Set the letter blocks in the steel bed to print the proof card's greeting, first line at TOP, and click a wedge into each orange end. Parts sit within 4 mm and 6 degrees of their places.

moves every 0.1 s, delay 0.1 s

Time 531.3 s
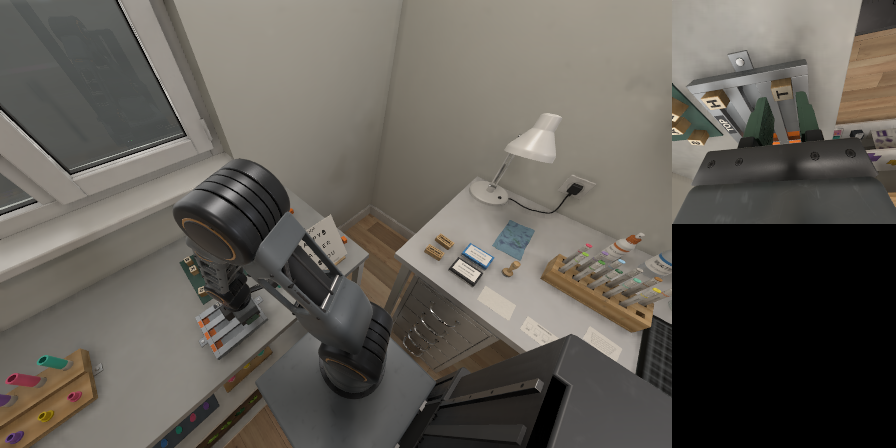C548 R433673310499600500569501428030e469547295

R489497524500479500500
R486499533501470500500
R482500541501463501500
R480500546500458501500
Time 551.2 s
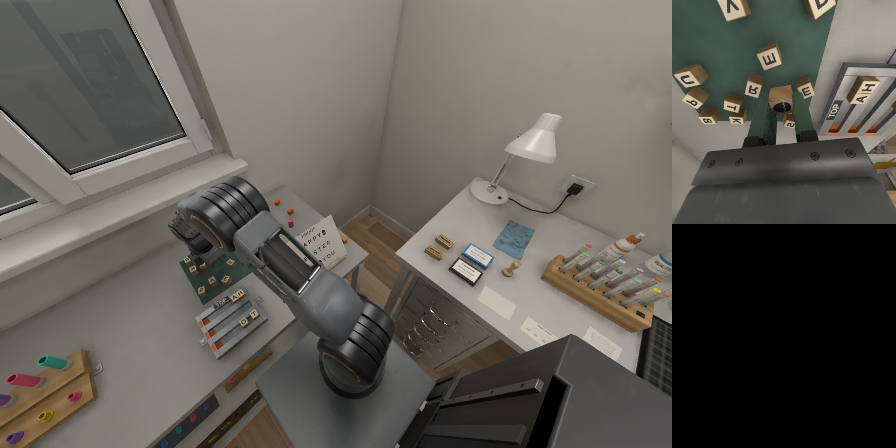C548 R399668345502600498583497444023e455565311

R525500449498507497500
R525502449498507498500
R525504449498507498500
R524505450498506497500
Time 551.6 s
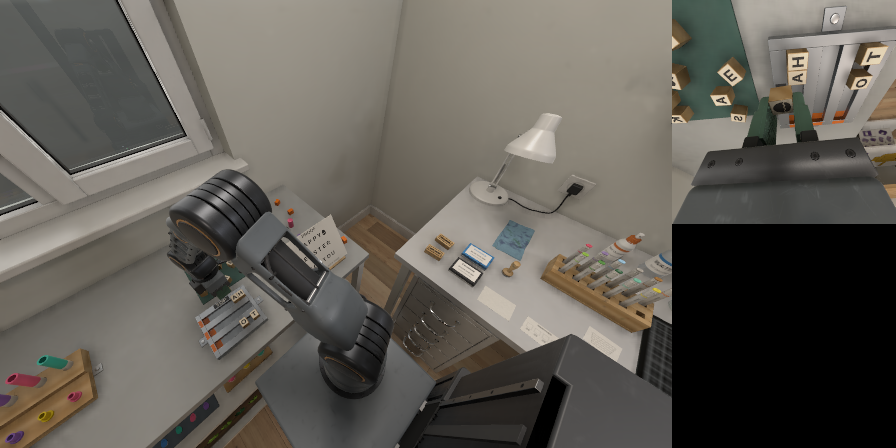C548 R411668322505600496576493436023e460555301

R521506457498505497500
R517507466498505498500
R511506477
R506503486499502500500
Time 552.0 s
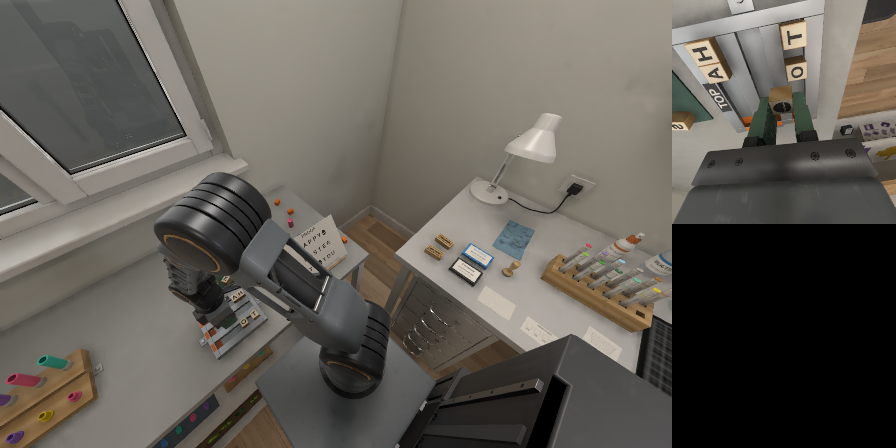C548 R421671303508599493570489430023e462551293

R503501494
hold
R500500500
hold
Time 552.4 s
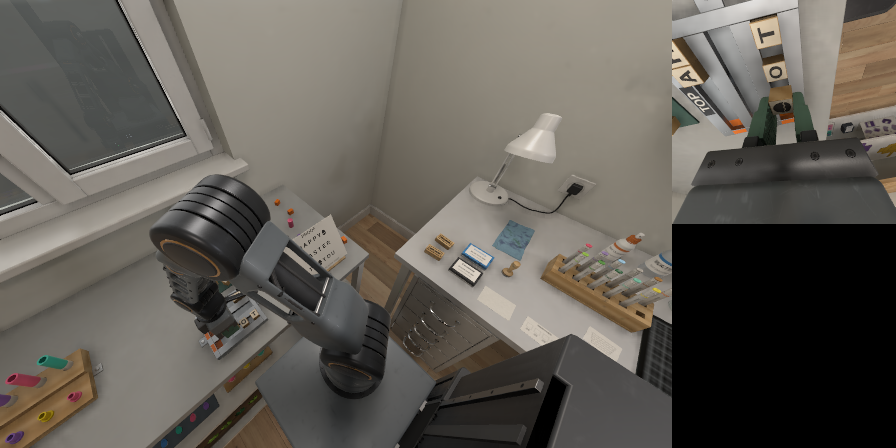C548 R422672299508599492569489428023e463550291

R500501500
R500506500500500499500
R500510500
R500510501
R501508501
